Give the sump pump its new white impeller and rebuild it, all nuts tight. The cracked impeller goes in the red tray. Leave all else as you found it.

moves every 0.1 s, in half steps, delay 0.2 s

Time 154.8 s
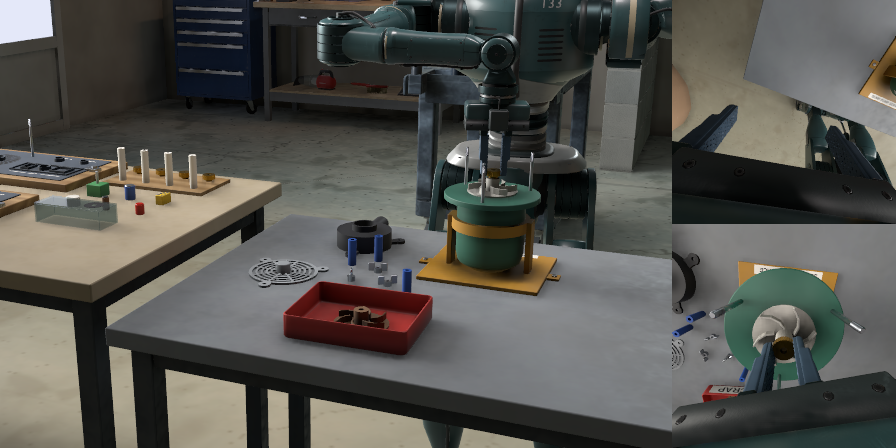C517 R572601666500600500597500475024e503545696 L672572666500600499403500525110e724515721

R500500500500618500500
R500502500500618500500
R500502500500618500500
R500502500500618500500
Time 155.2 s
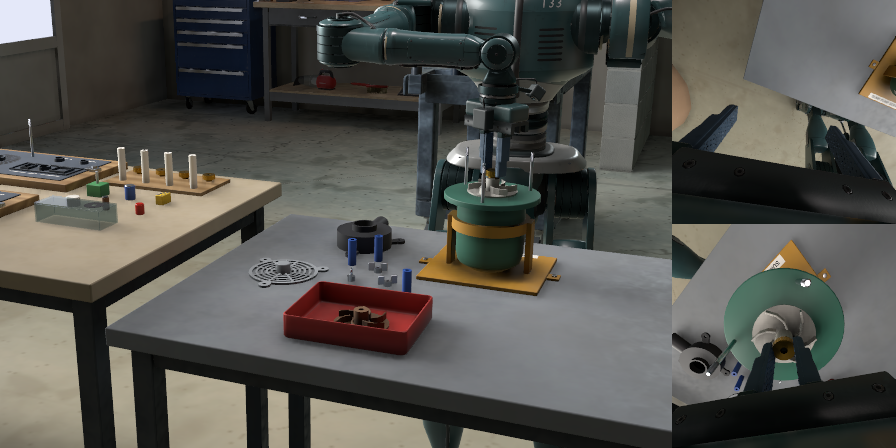C517 R572601666500600500533500405024e503546696 L672572666500600499403500525110e724515721

R500502500500616500500
R500502500500616500500e500500500
R500502500500618500500
R500502500500618502500
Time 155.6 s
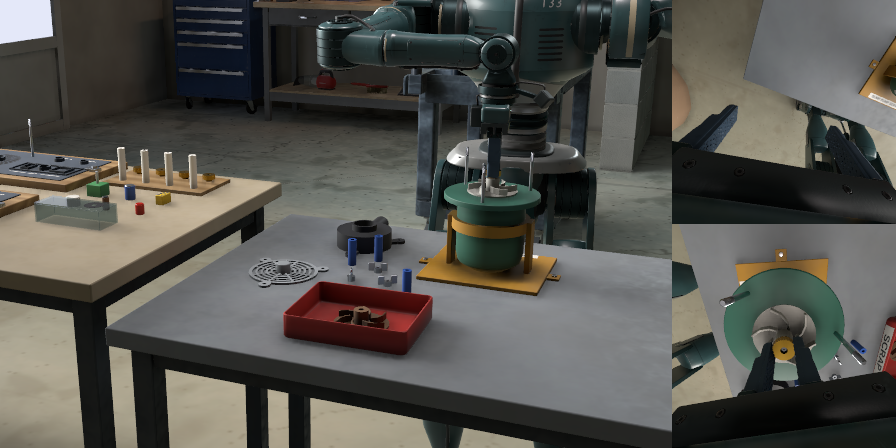C517 R572601666500600500448500415024e503546696 L672572666500600499403500525110e724515721

R500502500500618502500
R500502500500618500500
R500502500500618500500
R500502500500616500500
